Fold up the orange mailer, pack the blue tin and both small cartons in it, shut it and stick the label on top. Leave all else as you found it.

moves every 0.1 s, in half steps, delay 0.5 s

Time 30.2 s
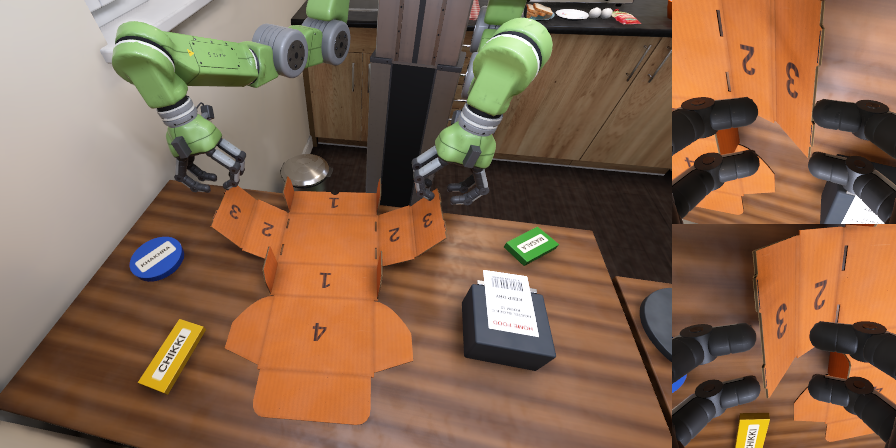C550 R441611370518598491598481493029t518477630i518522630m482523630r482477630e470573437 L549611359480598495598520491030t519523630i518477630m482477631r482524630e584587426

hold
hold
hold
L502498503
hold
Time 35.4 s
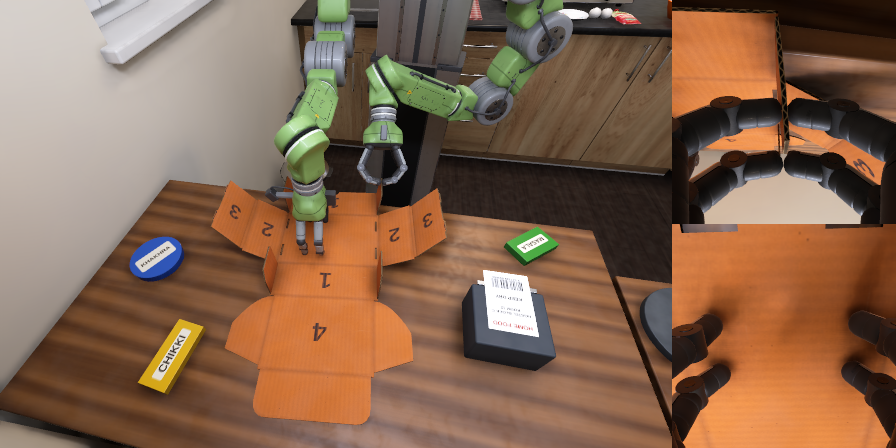C550 R486645364500600500507500600078t519454647i518548645m482548646r482454646e495583440 L525634391495572431600500493000t519508631i518492631m482493631r482507631e599614448

Rm500496502 L496486439525500497500
Ri500494502 L496494435523500498500m500517488
L496502435518500497500
Rr500501501 L497510436512500496500
Ri500494502 L495518440508500497500
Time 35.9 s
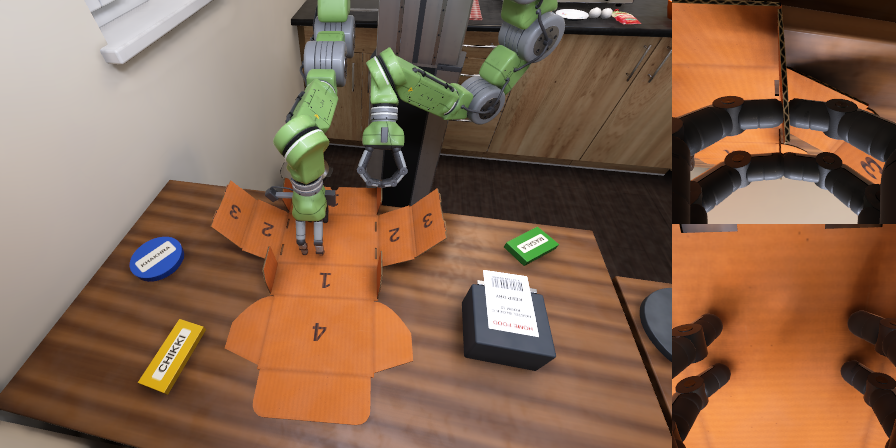C550 R486645364500600500508500600078t519454647i518548646m482547646r482454646e495583440 L524630384495582443600500492000t519507630i518493629m482495629r482505629e589612445

Rr500501501 L496522446504502499500
Ri500493501m500496501 L497526453504502499500
L496524463
Rm500495501 L498518477502500499500
Ri500492501r500501501
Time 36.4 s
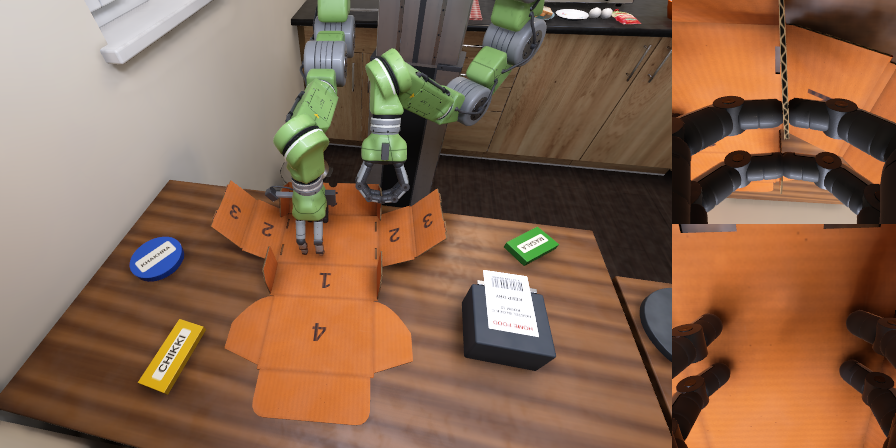C550 R486645364500600500508500600077t519454647i518547647m482547647r482454647e495583440 L523629370497591458600500493000t519507630i518493629m482495629r482505629e579608436

hold
hold
Rm500495501 Lt500493495i500510495m500510494r500490494
Ri500491501 Lt500500499i500501500m500501500r500499500
Lt500501500i500499500m500499500r500501500
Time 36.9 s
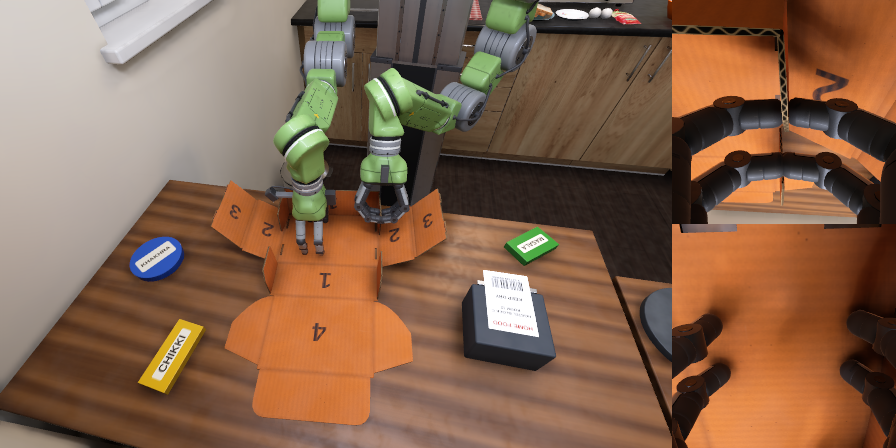C550 R486645364500600500508500600078t519454647i518547647m482547647r482454647e495583440 L523633363497592461600500493000t519507630i518493629m482495629r482505629e576609432

Rm500494501r500502501 Lt500502500i500498500m500499500r500501500
Lt500502500i500498500m500498499r500501499
Ri500490501 Lt500503500i500497500m500498499r500502499
Lt500507500i500492500m500492500r500509500
Li500493501m500492501
Lr500507501
Ri500489501 Lm500497501
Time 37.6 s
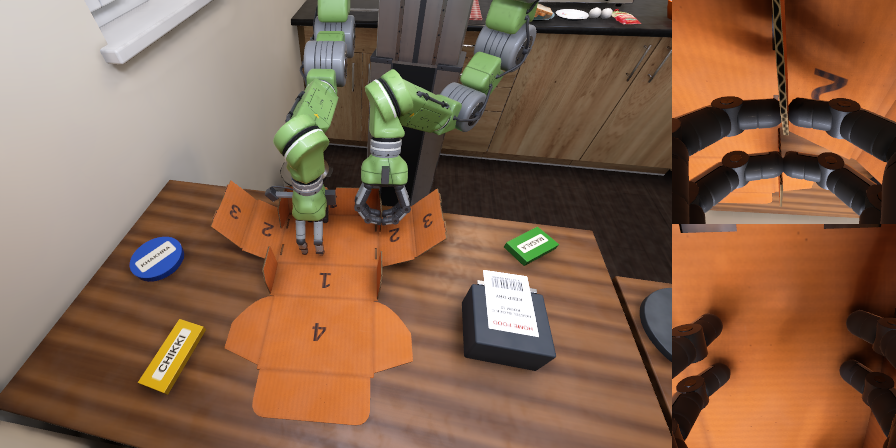C550 R486645364500600500508500600077t519454647i518547647m482547647r482454647e495583440 L523634362497592461600500492002t519509630i518492629m482493630r482507630e576609433

hold
Rm500493501
L498490490i500499500m500499500
Ri500488501 L496466481502500499500
L495456455509500499500
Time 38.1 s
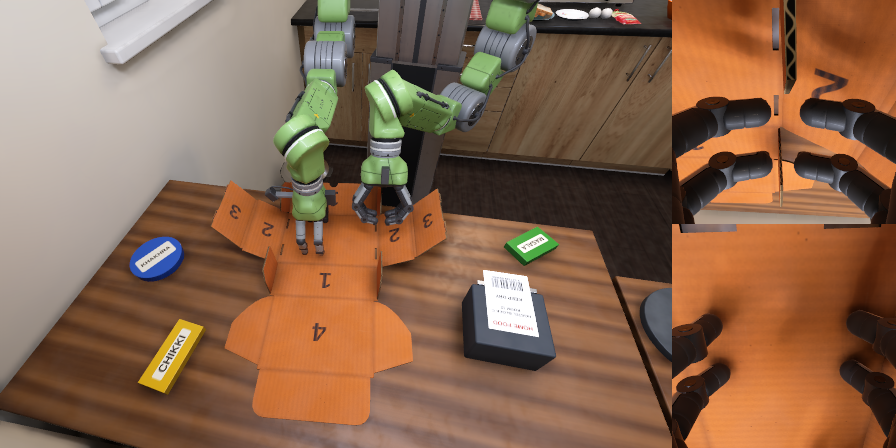C550 R486645364500600500508500600077t519454647i518547647m482547647r482454647e495583440 L523634362497592461600500492016t519517630i518484630m482484630r482516630e576609433

L492468423519500499500
L491484396522500499500
Rr500504501 L492494384520500498500
Ri500488501r500504500 L492504388516500498500
Rm500493500 L494514397510500500500
L495520416
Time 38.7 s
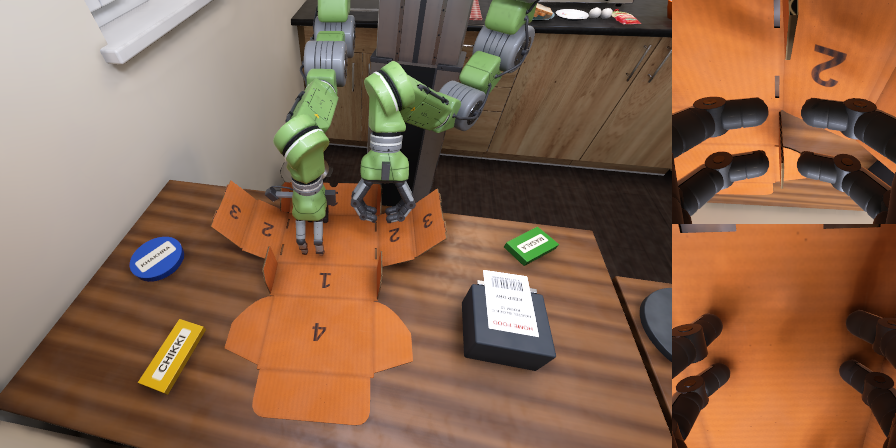C550 R486645364500600500508500600077t519454647i518547646m482546647r482453647e495583440 L522627357497593464600500492018t519517630i518483630m482483630r482516630e571603424

Ri500487501 L496522432501500502500
L495518455
Ri500486501m500492501 L497510478500500500500
Rr500504502 L498506494
hold
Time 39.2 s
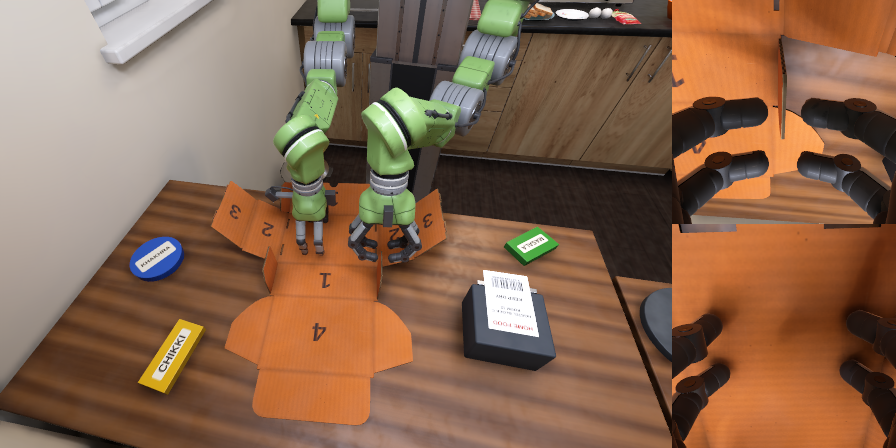C550 R486645364500600501508499600078t519454647i518547646m482547646r482453646e495583440 L521627331499598479600500493018t519517630i518483630m482483630r482517630e562592402

Ri500485501
Rm500491501
hold
L495506493
L496508491
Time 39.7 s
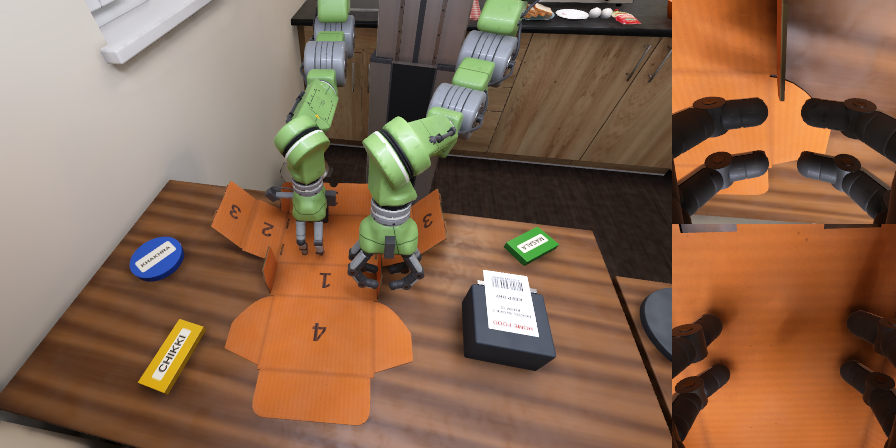C550 R486645364500600500508500600078t519454647i518547646m482547646r482453646e495583440 L520629323498598479600500493018t519517630i518483630m482483630r482517630e561591398

Ri500484501
hold
hold
Rm500491501r500505502 L499518496
L501532494t499497500i500502500m500502500r500497500
